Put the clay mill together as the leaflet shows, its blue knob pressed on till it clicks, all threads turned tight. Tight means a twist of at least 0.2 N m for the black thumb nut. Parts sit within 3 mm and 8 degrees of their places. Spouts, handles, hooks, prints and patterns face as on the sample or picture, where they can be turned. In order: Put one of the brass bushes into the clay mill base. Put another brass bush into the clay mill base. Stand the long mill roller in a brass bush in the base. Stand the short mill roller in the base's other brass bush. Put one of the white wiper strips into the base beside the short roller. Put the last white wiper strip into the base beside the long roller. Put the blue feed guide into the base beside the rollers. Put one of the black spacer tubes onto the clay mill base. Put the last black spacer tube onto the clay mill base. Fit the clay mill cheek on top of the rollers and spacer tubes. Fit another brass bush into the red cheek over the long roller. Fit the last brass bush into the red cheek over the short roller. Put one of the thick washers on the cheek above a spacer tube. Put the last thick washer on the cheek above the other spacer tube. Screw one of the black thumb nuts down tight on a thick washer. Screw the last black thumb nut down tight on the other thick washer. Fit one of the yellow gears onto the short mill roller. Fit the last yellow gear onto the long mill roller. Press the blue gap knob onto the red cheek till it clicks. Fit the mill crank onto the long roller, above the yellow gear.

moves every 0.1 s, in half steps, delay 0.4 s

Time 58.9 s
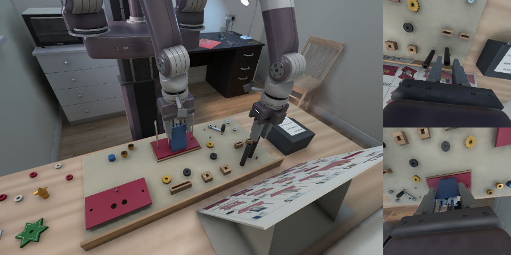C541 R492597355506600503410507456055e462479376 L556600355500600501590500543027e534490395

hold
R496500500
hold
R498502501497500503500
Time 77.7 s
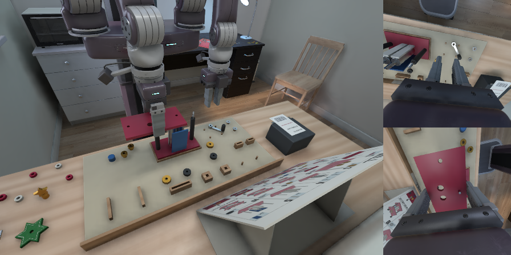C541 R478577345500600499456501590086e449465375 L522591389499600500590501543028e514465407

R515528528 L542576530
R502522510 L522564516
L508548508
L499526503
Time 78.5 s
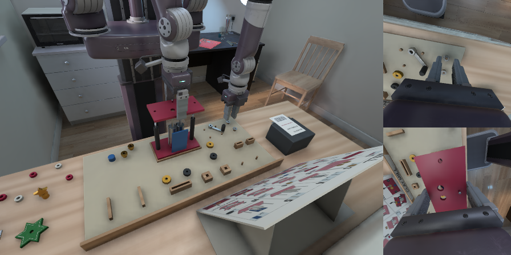C541 R489580364500600500456500590086e458465386 L543616402499600501590500543028e540488408

hold
hold
L496498500
R496498500
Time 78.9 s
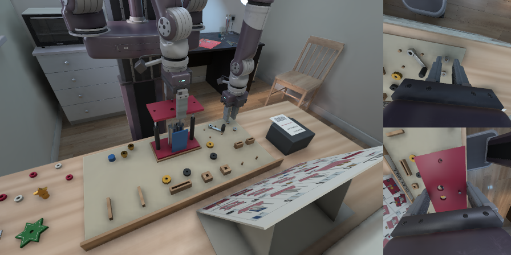C541 R489580365500600500456500590086e458465386 L543617402500600500590500543028e540489408

hold
hold
hold
R497502503
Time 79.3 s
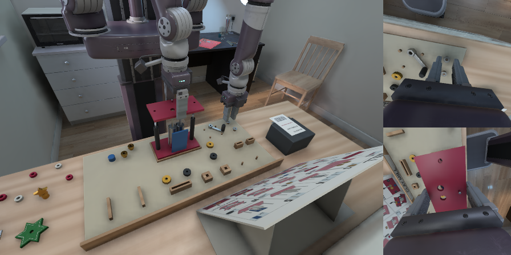C541 R489580365500600500456500590086e458465386 L543617402500600500590500543028e540489407

R497510503
R498520501
R498526501
R496522502
R498512501
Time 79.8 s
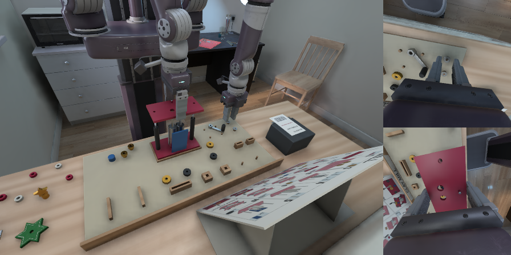C541 R489581365500600500456500590086e458465386 L543617402500600500590500543028e540489407

R498508501
R498506501
R496510502
R496514502
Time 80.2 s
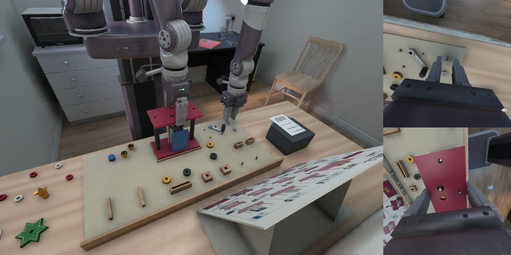C541 R489586364500600500456500590086e460469384 L543617402500600500590500543028e540489407

R498518501
R498520501
R496516502
R497510503
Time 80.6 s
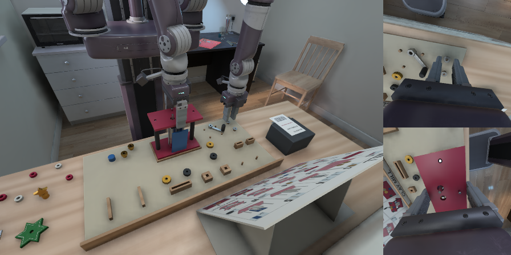C541 R489589364500600500456500590086e461471384 L543617402500600500590500543028e540489407

hold
R498498501
hold
hold
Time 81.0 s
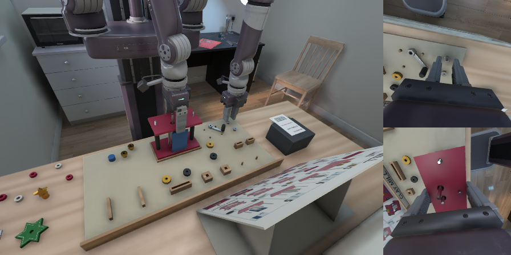C541 R489593364500600500456500590086e463474382 L543617402500600500590500543028e540489407

R498500501500500500510
hold
hold
R496498502
R496492502
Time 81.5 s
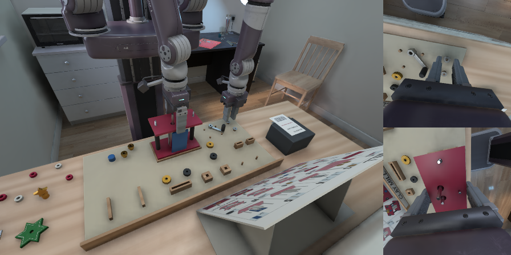C541 R489594364500600500456500590086e463474382 L543617402500600500590500543028e540489407

R496480502
R496458502
R496432500
R477426497500492500500
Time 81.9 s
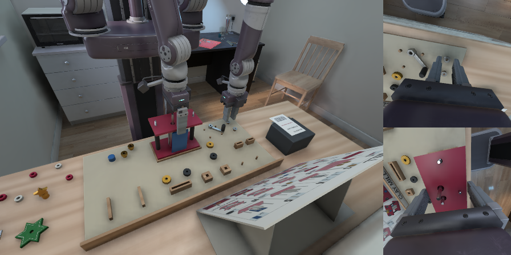C541 R489594364500600500456500590094e463475382 L543617402500600500590500543028e540489407

R447436493500480500500
R418464488500470500500
R404500485500466500500
R400524485501464502500
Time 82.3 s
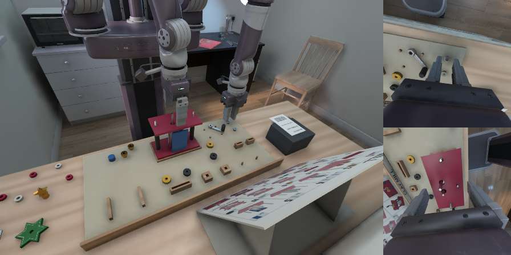C541 R488583364501600500455500589094e459468385 L543617402500600500590500543028e540489407

R398534486499462503500
R403546488499464503500
R415562489498468501500
R436578493500476500500
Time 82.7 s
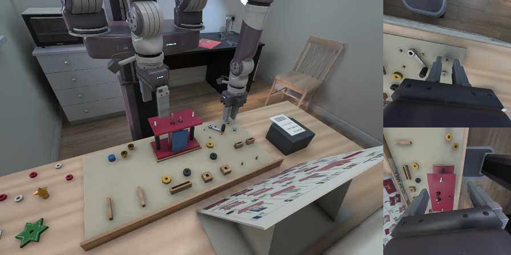C541 R471578362501600500437501578094e448460385 L543617402500600500590500543028e540489407

R459592496500486500500
R481592497498494501500
R492584501
R497566503
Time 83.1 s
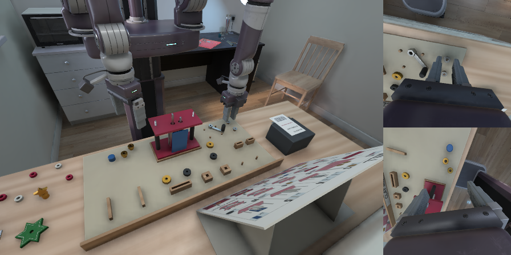C541 R453590359501600500420501560094e442464376 L543617402500600500590500543028e540489407

R498546505
R497526503
hold
hold
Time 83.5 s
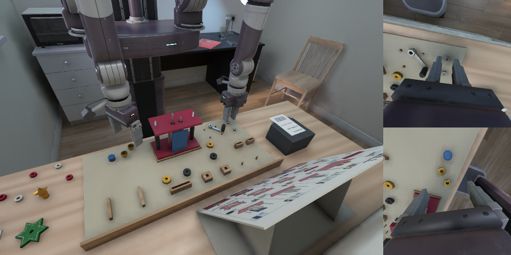C541 R449608358500600500417500556094e444481366 L543617402500600500590500543028e540489407

hold
R499504503500500500460
R499510503500500500460
R499516503500500500460
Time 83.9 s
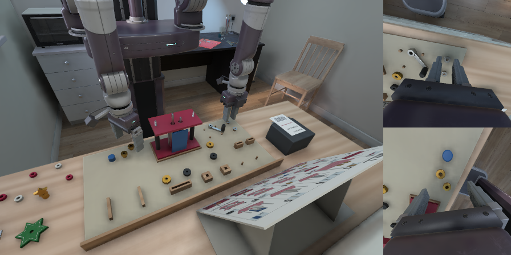C541 R449613358500600499417501556094e445487364 L543617402500600500590500543028e540489407

R501520502500500500477
R501520502
R498512501
R498504501
hold
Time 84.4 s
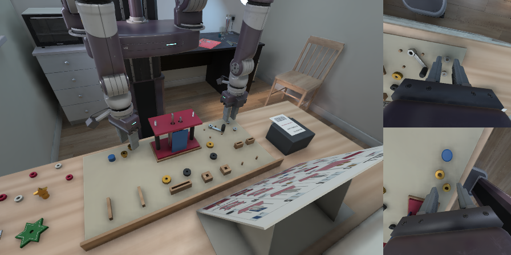C541 R449616358500600500417500556046e446489364 L543617402500600500590500543028e540489407

hold
hold
R498500501500500500468
hold
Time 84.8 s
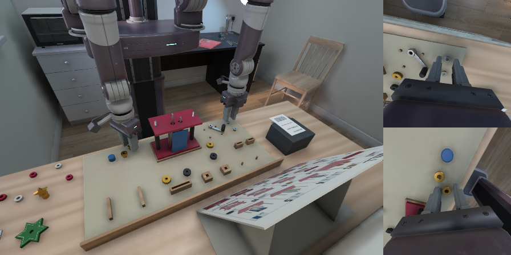C541 R449619358500600500417500556032e446492363 L543617402500600500590500543028e540489407

hold
hold
R498496501
R498486501
R499474503
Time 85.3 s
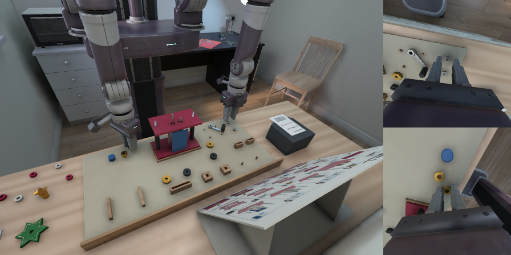C541 R449619358500600500417500556021e446492363 L543617402500600500590500543028e540489407

R501454502
R503434501
R509416500
R519404503
R532404503
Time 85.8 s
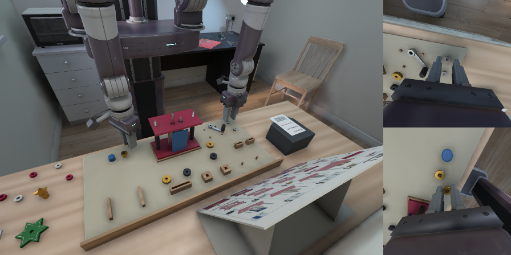C541 R449615358500600500417500556021e446490363 L543617402500600500590500543028e540489407

R547408503
R565422504
R581434506
R590446506
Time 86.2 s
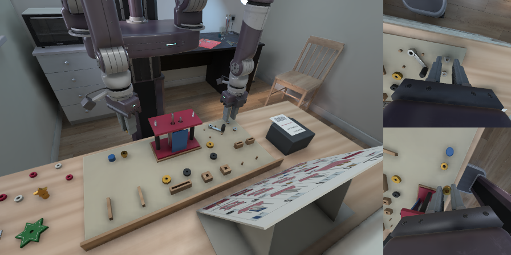C541 R452597359500600499417501556021e444474370 L543617402500600500590500543028e540489407

R592452505
R583462505
R570472504
R550484504
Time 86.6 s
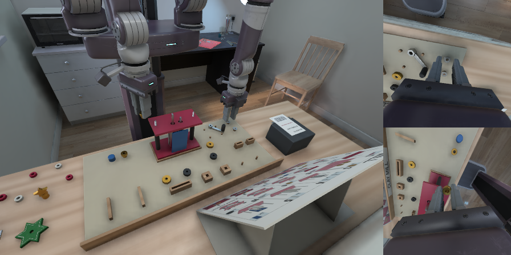C541 R467581359500600499417500556021e446462381 L543617402500600500590500543028e540489407

R530494504
R514498502
hold
hold
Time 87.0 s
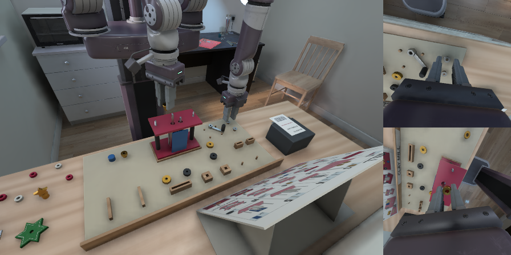C541 R484574360500600500417500556021e452460385 L543617402500600500590500543028e540489407

hold
R498506501
R498516501
R497520499
R497518499
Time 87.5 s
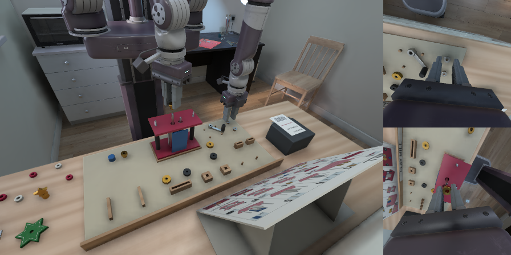C541 R487573361500600500417500556021e454461386 L543617402500600500590500543028e540489407

R498514501
R498510501
R498512501
R498518501
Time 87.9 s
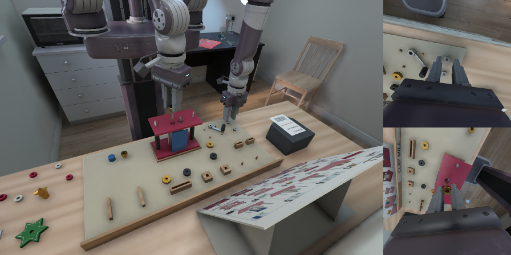C541 R487576360500600500417500556021e455463385 L543617402500600500590500543028e540489407

R498526501
R496532502
R496528502
R497522503
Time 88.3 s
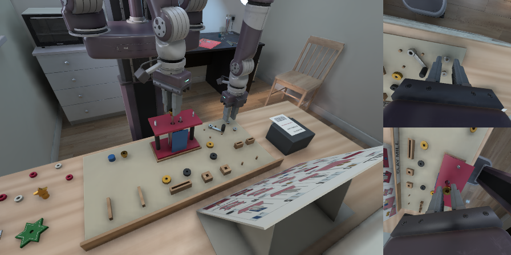C541 R487580360500600500417500556021e456465384 L543617402500600500590500543028e540489407

R499514503
R498512501
R498512501
R498510501
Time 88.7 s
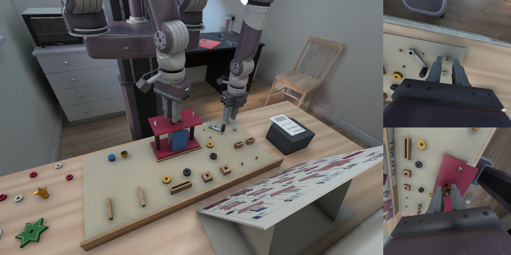C541 R487586360500600500417500556021e459469382 L543617402500600500590500543028e540489407

R498506501
hold
hold
R496500502500500500511
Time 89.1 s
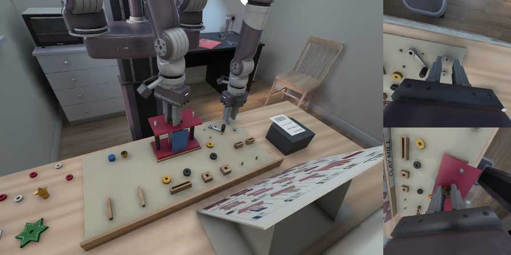C541 R487589360500600500417500556021e460472381 L543617402500600500590500543028e540489407

hold
hold
R498498501
R498496501
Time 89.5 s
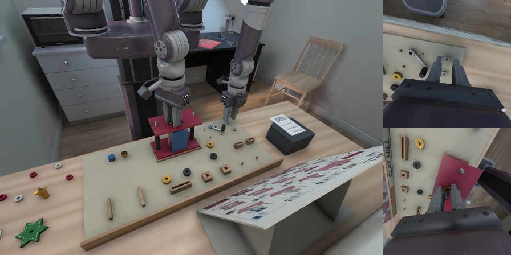C541 R487590360500600500417500556021e460472381 L543617402500600500590500543028e540489407

R498486501
R496472502
R494448501
R486430498
R461432491500502500500
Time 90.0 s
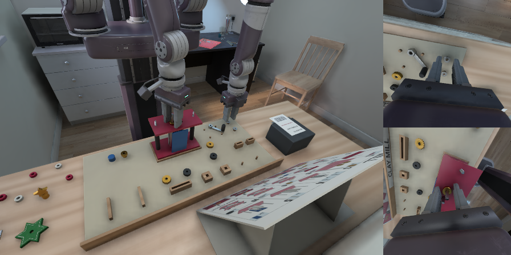C541 R487590360500600500417500556032e460472381 L543617402500600500590500543028e540489407

R434452485500504500500
R417490480500506500500
R412530478
R414552479501504502500
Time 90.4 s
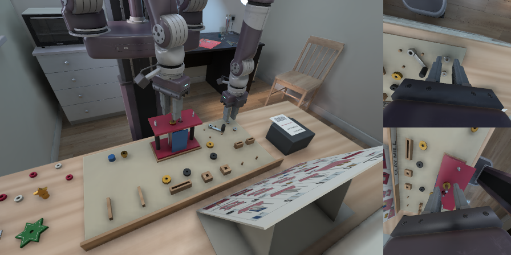C541 R486580360500600500417501556032e456465383 L543617402500600500590500543028e540489407

R417560480501506502500
R422566482498506501500
R426572485498504501500
R435580487498504501500
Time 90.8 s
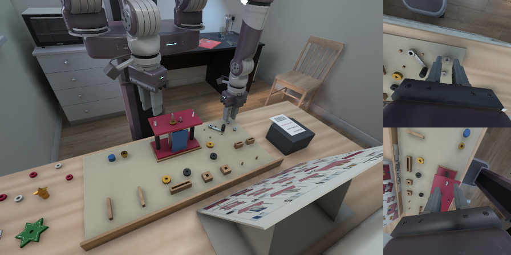C541 R471578356501600500419501559032e447460381 L543617402500600500590500543028e540489407

R449584489
R464580494
R477570497
R487552501
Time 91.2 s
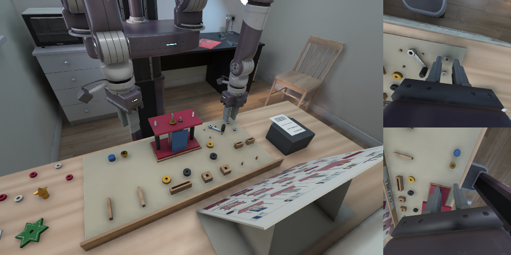C541 R454592352501600500421500562032e442469371 L543617402500600500590500543028e540489407

R495532502 L499498503
R498514501
hold
R498500501
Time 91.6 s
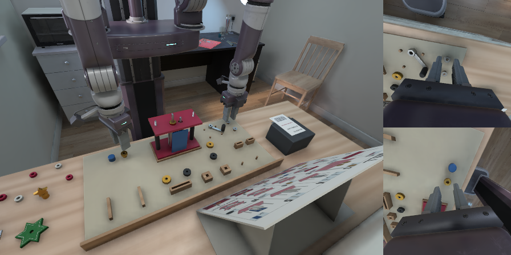C541 R446609349500600500422500563032e440483361 L543617402500600500590500543028e540489407

hold
R499500503500502500500
R501502502
R501508502
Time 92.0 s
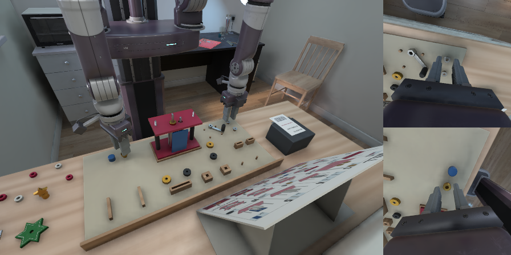C541 R446613349500600499422500563032e441488360 L543616402500600500590500543028e540489407

R499516503
R499522503
R498518501
R498512501
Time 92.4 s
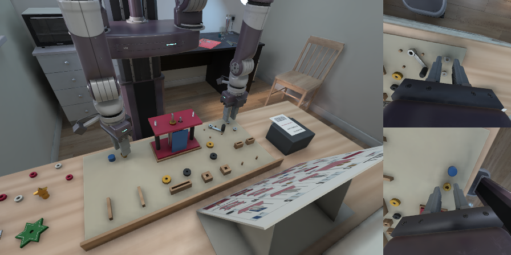C541 R446614349500600499423500563032e441488360 L543617402500600500590500543028e540489407

hold
hold
hold
hold
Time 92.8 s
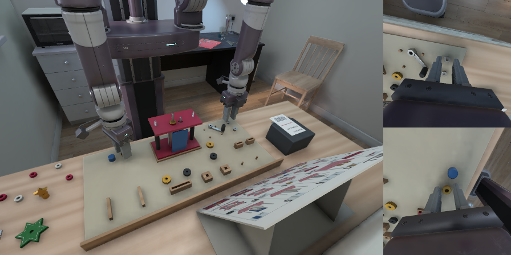C541 R446618350500600500423500563032e441492359 L543617402500600500590500543028e540489407

R498498501500500500468
hold
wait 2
R499496503
R499486503
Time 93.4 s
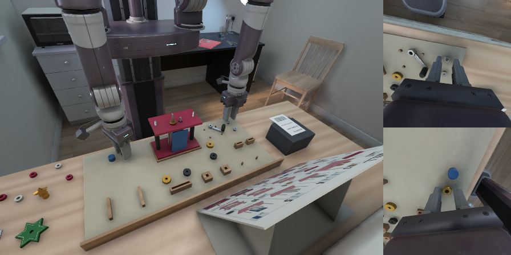C541 R446619349500600500423500563024e441493359 L543617402500600500590500543028e540489407

R498472501
R500452500
R502434504
R509416505
R521404508500504500500
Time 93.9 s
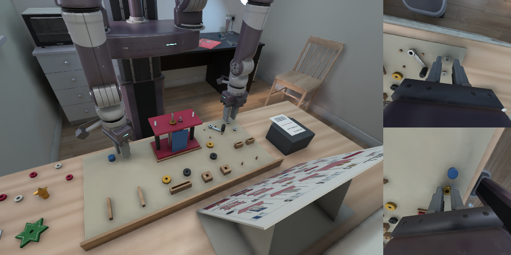C541 R446618350500600500423500563020e441492359 L543617402500600500590500543028e540489407

R538404512500508500500
R552414519503512501500
R569424522503514501500
R581438526502516499500
